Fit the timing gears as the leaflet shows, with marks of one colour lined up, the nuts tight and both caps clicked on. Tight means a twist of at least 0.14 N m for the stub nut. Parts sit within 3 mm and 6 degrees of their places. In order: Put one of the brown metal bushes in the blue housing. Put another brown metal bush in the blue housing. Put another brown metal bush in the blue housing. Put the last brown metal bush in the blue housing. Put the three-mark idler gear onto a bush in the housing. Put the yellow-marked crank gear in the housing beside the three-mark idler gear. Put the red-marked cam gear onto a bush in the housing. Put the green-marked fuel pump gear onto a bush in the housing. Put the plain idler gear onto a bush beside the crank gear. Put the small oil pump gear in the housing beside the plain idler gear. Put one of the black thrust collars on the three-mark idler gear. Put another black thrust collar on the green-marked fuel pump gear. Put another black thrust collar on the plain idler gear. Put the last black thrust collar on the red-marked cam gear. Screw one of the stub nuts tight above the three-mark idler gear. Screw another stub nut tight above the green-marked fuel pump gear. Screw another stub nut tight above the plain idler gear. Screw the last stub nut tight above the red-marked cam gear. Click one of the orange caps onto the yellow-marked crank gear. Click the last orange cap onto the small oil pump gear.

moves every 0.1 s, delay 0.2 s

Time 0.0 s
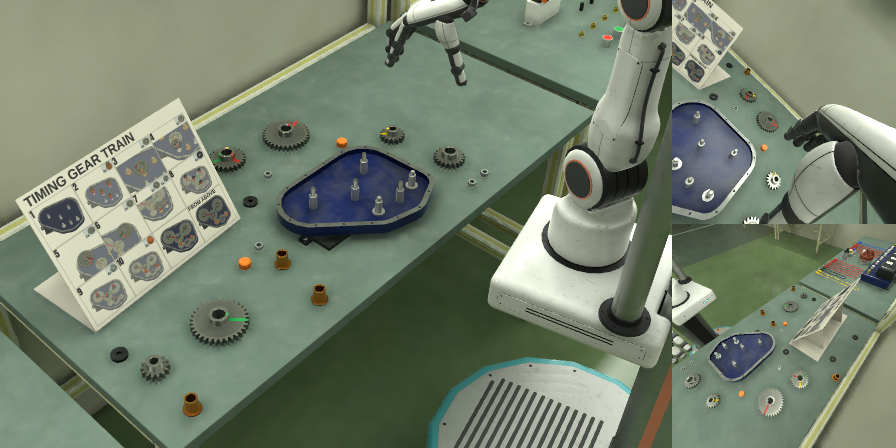C543 R547759657500600500414500550136t521485675i530648677m506649678r482650673l460647646e623664556

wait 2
Ri501500500m501500500r500485502l500497502
Ri503500500m502500500r501441491l502469509
Ri503500500m503500500r502417458l509424494
Rr503430425l510414454
Rr502469435l506446436
Rl501487452
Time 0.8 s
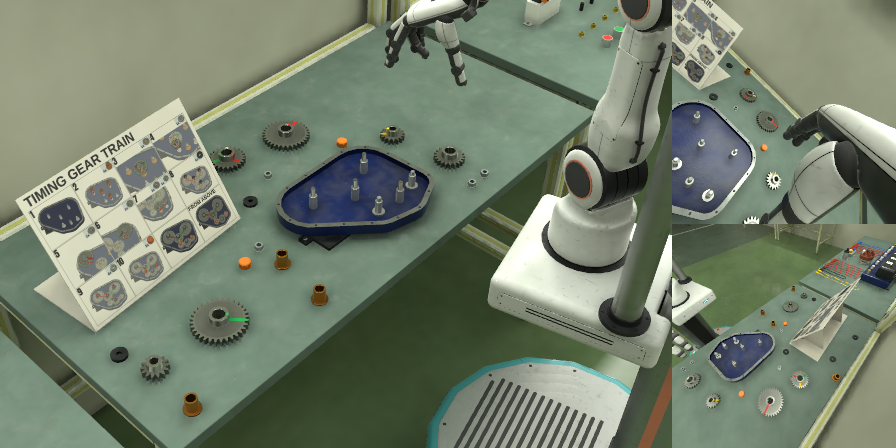C543 R547759657500600500414500551136t521485675i533648677m508649678r484573646l466587649e623664556

R500500500r501500492l499502479
Ri501500500r501500497l501500495
Rl501500497 B501503499
Rl501500497 B505509496
B511519492
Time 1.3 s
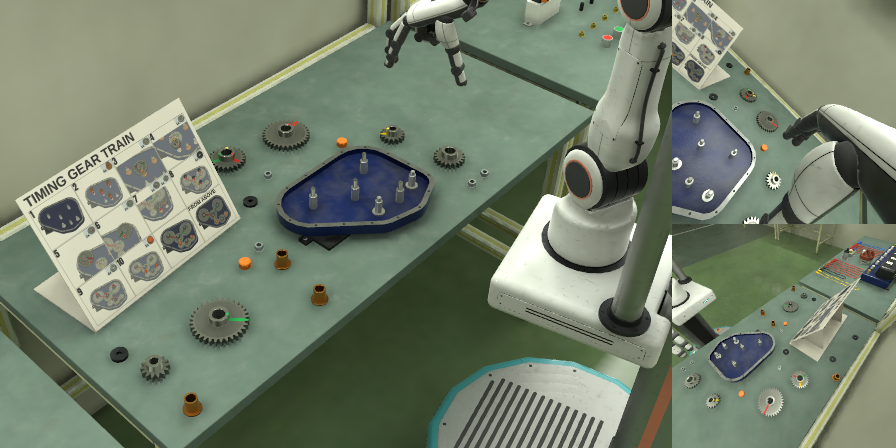C543 R547759657500600500414500551136t521484675i533648677m509649678r486557595l469555588e623664556

B517528488
B521536485
Rl501501500 B525543482
B528549479
B531553477
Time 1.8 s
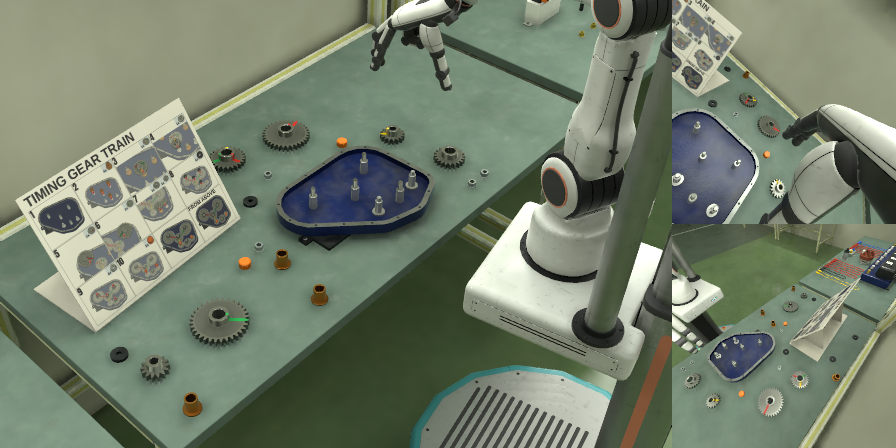C543 R538759652500600500416500554136t521484675i534648677m509649678r486557594l470555585e611664549

B533555476
B534557476
B534557476
B532554476
B529550478
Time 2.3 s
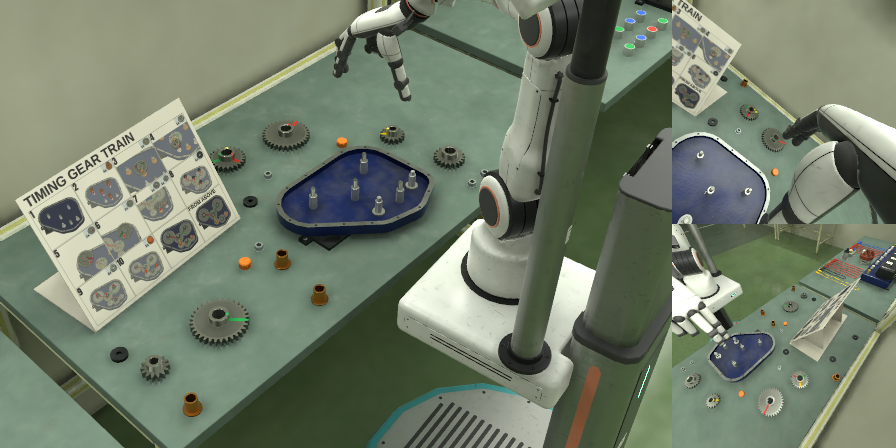C543 R516759644500600500421500561136t521484675i534648677m509649678r486557594l470556585e581664535

B527546480
B523540483
B518532486
B513523490
B508514494
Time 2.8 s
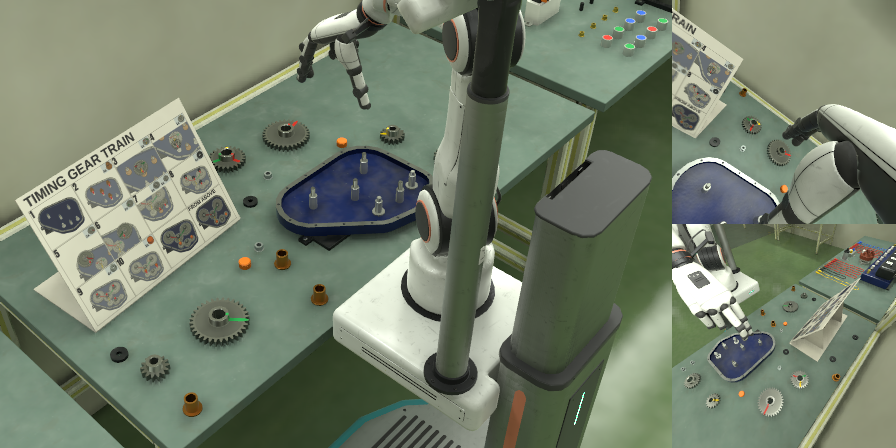C543 R499759639500600500426500567136t521484675i534648677m509649678r486557594l470556585e553664525

hold
hold
R502498500i500499501 B500500500
R499494496500504500500t500506501i500491501m500494500
R497490492500508500500t500511501i500486501m500488500
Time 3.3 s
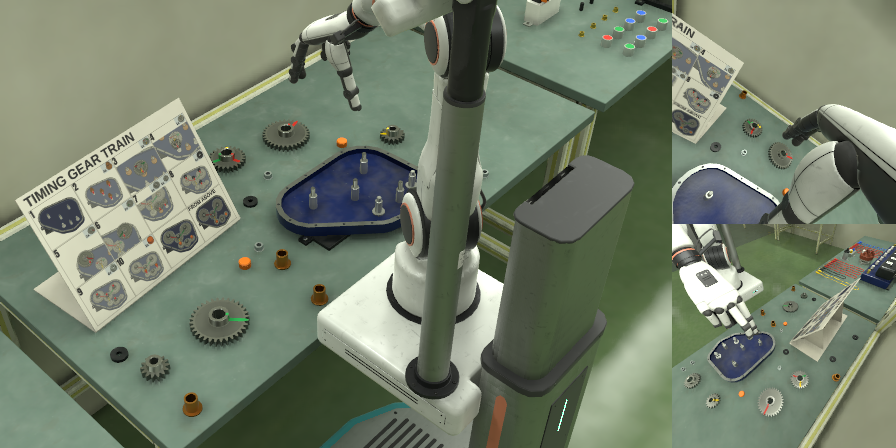C543 R494759638500600500427500568136t521484675i534648677m509649678r486557594l470556585e545664522

R495488483500512500500t500512501i500488500m500488500
R492489476500516499500t500512500i500490499m500488500
R490492474500517499500t500512500i500489500m500488500
R490494475500516499500t500512500i500488500m500488500
R490496475500515499500t500513500i500487500m500488500
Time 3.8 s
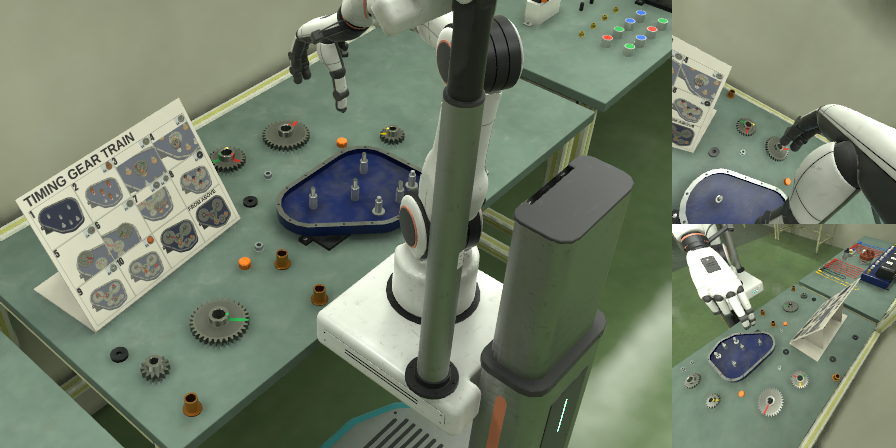C543 R492755631500600500441500581114t522498677i534632678m509635678r486557594l470556585e549665512

R490497475500515500500t500512500i500488500m500488500
R490498473499516500500t500511500i500488500m500488500
R489498472499517499500t500510500i500488500m500488500
R487499469499519499500t500510500i500488500m500488500
R485499465499522499500t500509500i500489500m500488500
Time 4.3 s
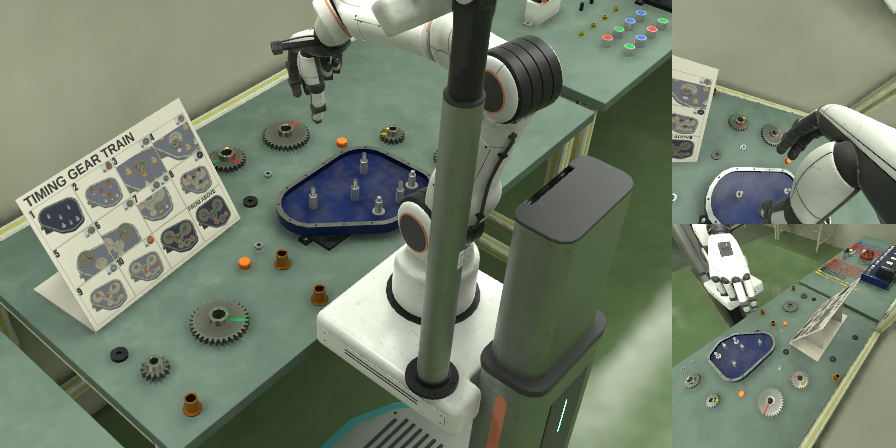C543 R485752615500600500471499596071t521519677i534610678m509613678r486557594l470556585e561668503

R485499462499524499500t500509500i500495500m500490500
R484500459499525499500t500509500i500497500m500495500
R483502458498526499500t500501500i500497500
R480504453498528499500t501511498i499492499m500493498r500501497l500500497
R477507447497532499500t500502500i500499500m500499500r499500500l500499500
